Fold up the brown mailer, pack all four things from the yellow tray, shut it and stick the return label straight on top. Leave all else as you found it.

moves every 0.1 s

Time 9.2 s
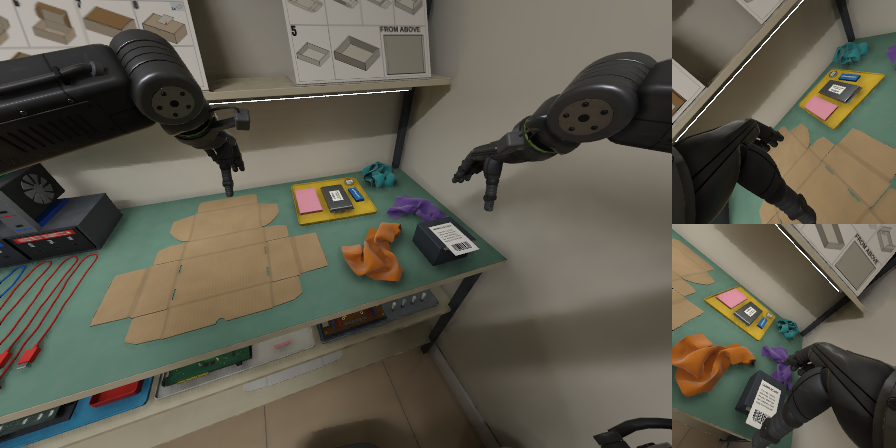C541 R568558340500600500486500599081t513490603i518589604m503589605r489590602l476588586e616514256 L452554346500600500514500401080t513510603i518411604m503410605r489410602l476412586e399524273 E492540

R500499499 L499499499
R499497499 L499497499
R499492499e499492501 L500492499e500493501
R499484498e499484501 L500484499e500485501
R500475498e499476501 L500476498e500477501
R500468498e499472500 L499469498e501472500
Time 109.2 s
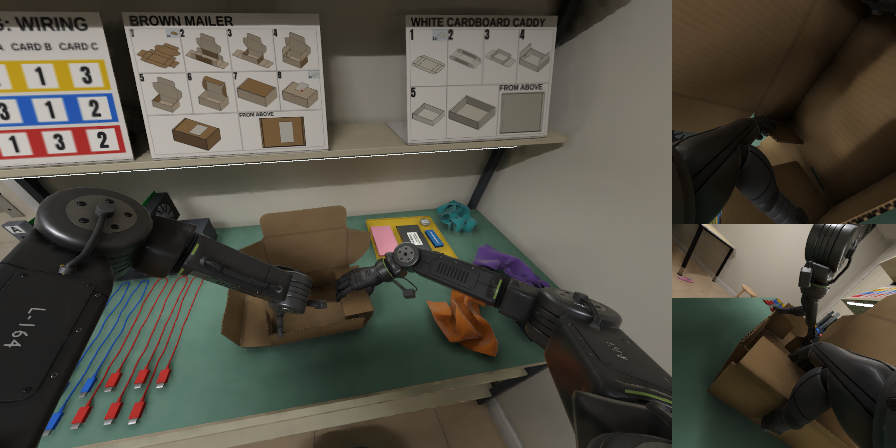C540 R514645336474597497404474488061t510507605i519585605m503576605r489582602l477588586e597591291 L462642323470592476533486407080t513530590i520392591m503391592r489390589l475396572e428547298 E492540

Lt506495504
Rt504536495r500492501l500501499
R498508499 Lm521501497
Lt505496503
hold
R499507499t503525499i498478503m500495500r500494501l500501500 Lt504497503i479510502m521500497
R501508499t503518500i498482503m500497500r500495501
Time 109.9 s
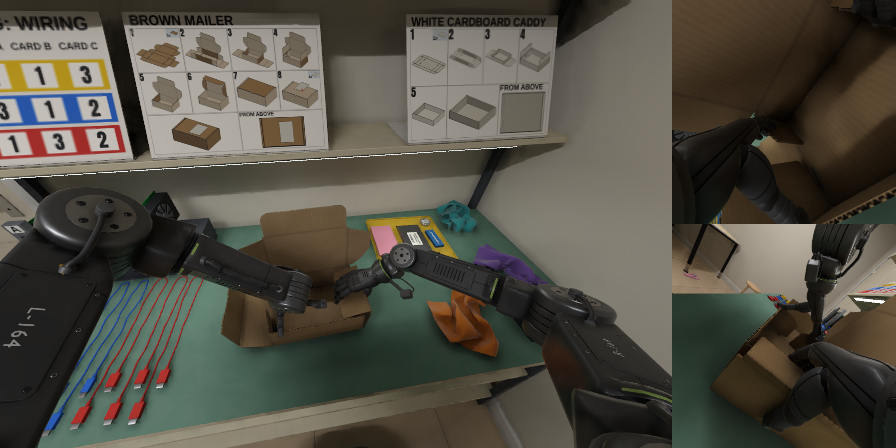C540 R513646335477597498404476487061t510508606i519585604m503577605r489582602l476588585e596590292 L462642323470592476533486407080t514530590i520392592m503392592r489390589l475396572e428547297 E492540

R502508499500500499500t503513501i499484503m500498500r500495501l500501499 Li479510501
R503508499t503510501i499485503m500498500r500496501l500499501
R504508499t502507501i499485503l500498501
R505508499500500498500t501505500i499485503m500498500r500496501 Lt503497502
R506509499t501504501i499485504
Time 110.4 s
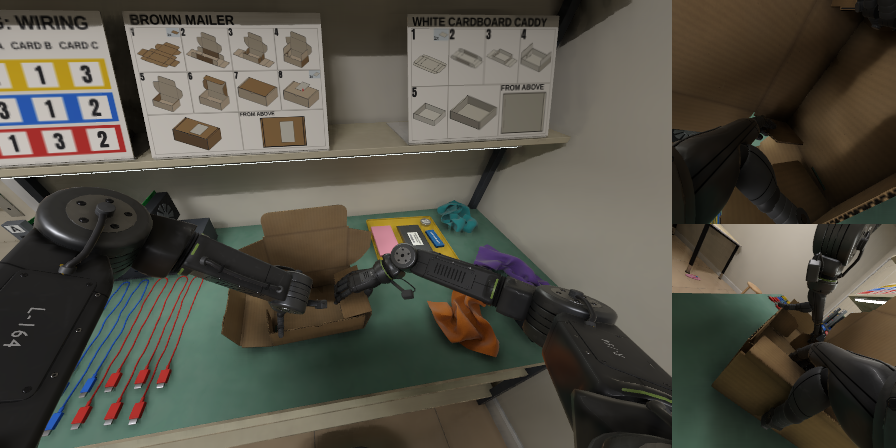C540 R514647335476597497404476486065t511508606i518590603m503580605r489585601l477588585e597590292 L463642323470592476533486407080t514530591i520392591m503391592r489390589l475396572e428547297 E492540

R507509499500500498500t500503501r501495501l500501499
R508509499500500498500t502504501i499485504r501496501 Lm521500497
R509510499t502505500i499483504l500501499 Lt501497503i478509502
R509510499500500497500i500483505m500496501r500495502
R509510500 Lm521501497
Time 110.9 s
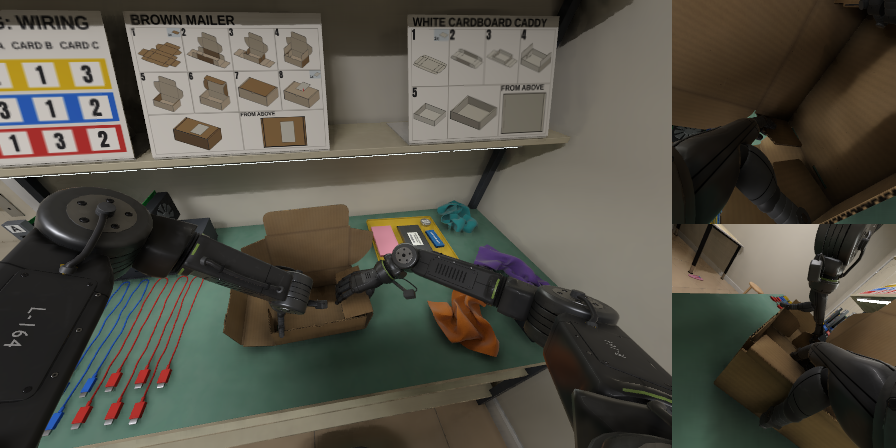C540 R516647335477597497404477485067t513508607i517593602m503582605r489587601l476590584e597590292 L463642323470592476533486406080t515530590i520391591m503389592r489390589l475396572e429547298 E492540

R508510500500499497500 Lt500497502m521502497
R508510500t500501501r501496501 Lt499497502i478510501
Ri500482505 Lm520503497
Rt500501500 Lt498496503
Lm520502498
